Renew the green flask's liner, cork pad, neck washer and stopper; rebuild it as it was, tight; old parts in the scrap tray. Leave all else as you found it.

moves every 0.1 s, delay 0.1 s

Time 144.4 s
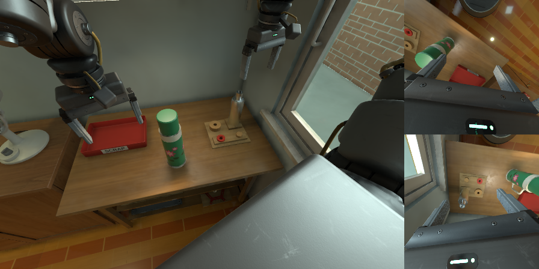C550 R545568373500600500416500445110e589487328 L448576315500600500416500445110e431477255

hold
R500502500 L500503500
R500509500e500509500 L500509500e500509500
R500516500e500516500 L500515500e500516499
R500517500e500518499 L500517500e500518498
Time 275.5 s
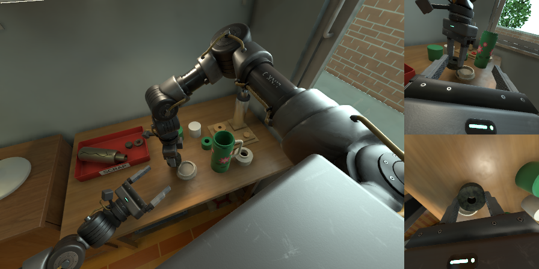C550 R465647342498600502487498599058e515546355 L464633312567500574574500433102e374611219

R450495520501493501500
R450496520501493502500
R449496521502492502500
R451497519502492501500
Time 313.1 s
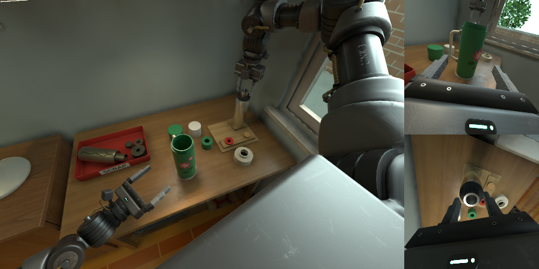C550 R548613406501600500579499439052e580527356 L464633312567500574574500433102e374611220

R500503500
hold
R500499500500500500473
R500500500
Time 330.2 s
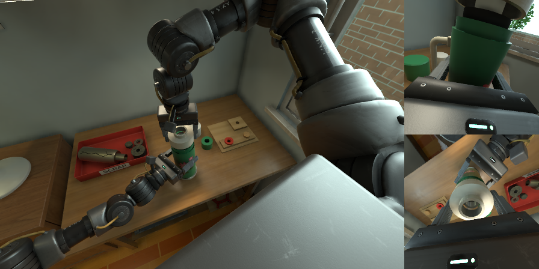C550 R483608336499600499401499485083e537514354 L488632340567500574574500433082e396616247

R500506500
R500504500
hold
hold
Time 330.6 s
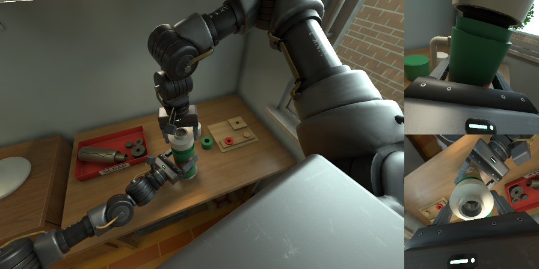C550 R483610335499600499401499485083e537516355 L488632340567499574574500433082e396616247

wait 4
R500501501
R501502501
R501504500
R500504500500502499500
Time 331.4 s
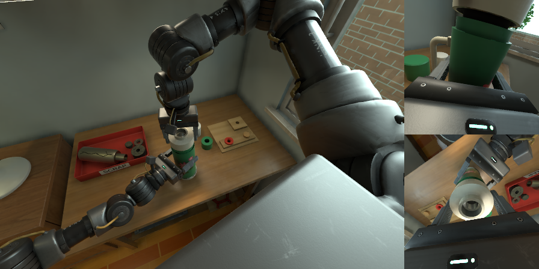C550 R484611336499600499401499485083e537516355 L488632340567500574574500433082e396616247

R500504501500517499500
R500503501500533500500
R500503500500541501500e500503501
R500503500500543500500
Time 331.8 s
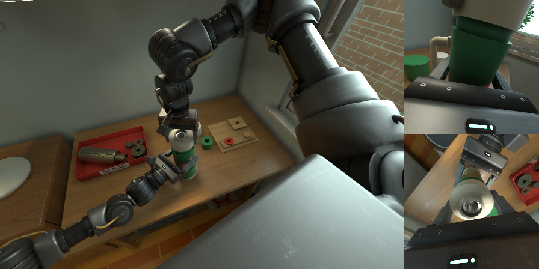C550 R484612336500600500403500524083e536518356 L488632340567499574574500433082e396616247

R500504500500543500500
R500505501500543500500
R500503501500543500500
R500502501500544500500
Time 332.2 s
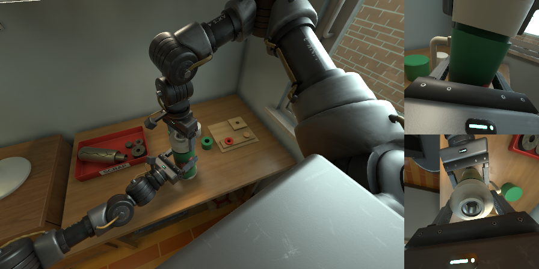C550 R484614336500600500435500576083e536520357 L488632340567500574574500433082e396616247

R500502501500549500500e499502500
R500502501500554500500
R500502501500557500500
R500502501500558500500
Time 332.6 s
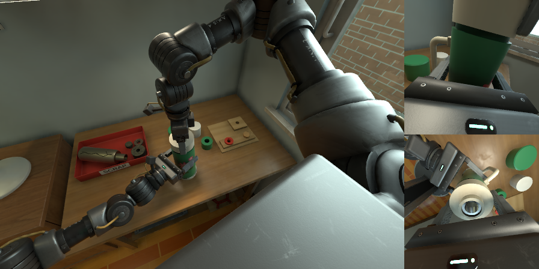C550 R484614336500600500505500600083e536522357 L488632340567499574574500433082e396616248

R500502501500557500500e499503501
R500502501500557500500e497494497
R500502501500557500500e498493497
R500502501500557500500
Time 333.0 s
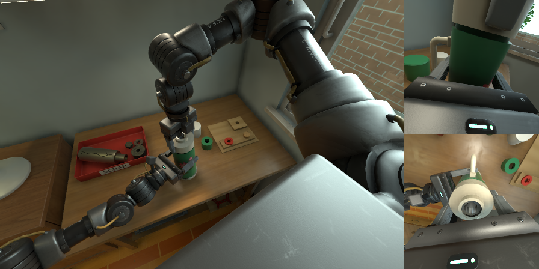C550 R484614336500600500577500564083e536521357 L488632341567499574574500433082e396617248

R500502501500557500500e499502500
R500502501500557500500
R500502501500557500500
R500502501500557500500e500504502
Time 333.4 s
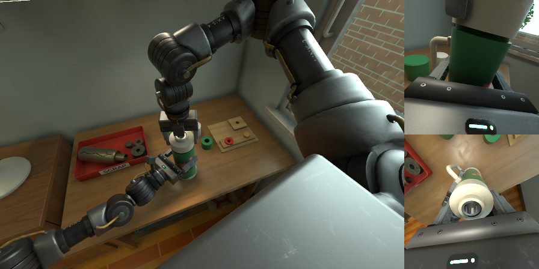C550 R484614336500600500599500487083e536522357 L488632340567499574574500433082e396616248

R500502501500558500500
R500502501500557500500e499494498
R500502501500557500500e499492497
R500502501500557500500
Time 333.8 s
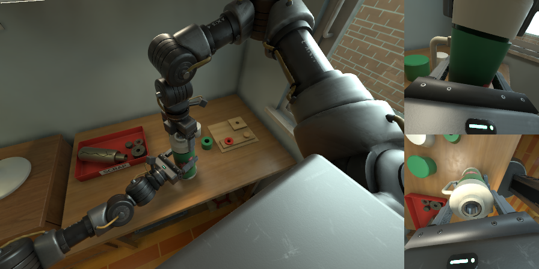C550 R484614336500600500557500418083e535520357 L488632340567499574574500433082e396616248

R500502501500557500500
R500502501500557500500e500504501
R500502501500557500500
R500502501500553500510
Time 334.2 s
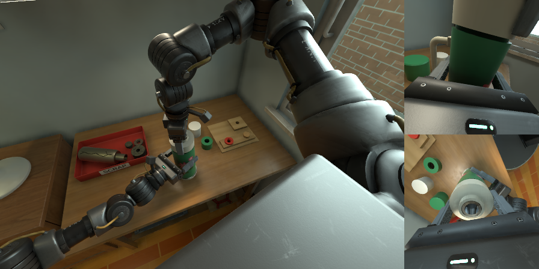C550 R484614335500600500478500402083e536522357 L488632340567499574574500433082e396616248

R500502501500534500500
hold
R500501500500502500500
R500500500500496500500
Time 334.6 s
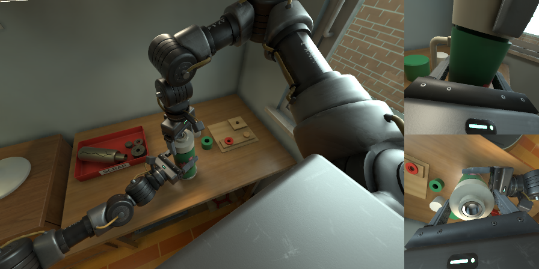C550 R484614336500600500450500413093e536523357 L488632340567499574574500433082e396616247

R500500500500477500500e500495499
R500500501500456500500
R500500500500445500500
R500500500500443500500e498495498
